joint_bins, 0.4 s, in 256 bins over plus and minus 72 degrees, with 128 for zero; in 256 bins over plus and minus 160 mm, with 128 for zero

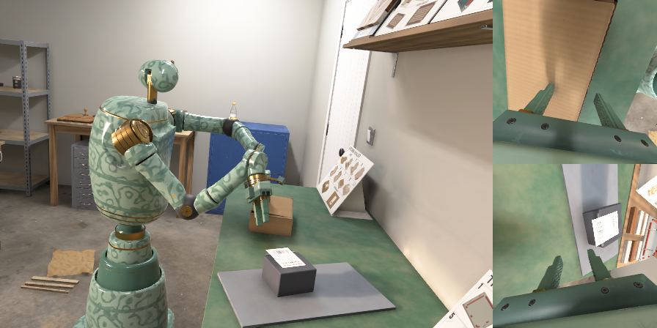R joints 45 -1 -3 99 41 -165 34, 548 -327 136, 22 -52 -83, 33 -76 56, 47. L joints 97 13 -100 84 108 -90 5, 537 22 87, 18 -2 -98, -98 7 -18, 76. Torso joints 320. Base. Camera 493 -1550 632, -1 97 -24, 99 4 10

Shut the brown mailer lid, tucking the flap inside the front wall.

128 128 128 127 127 128 127 110 130 130 129 128 132 125 126 174 128 128 128 128
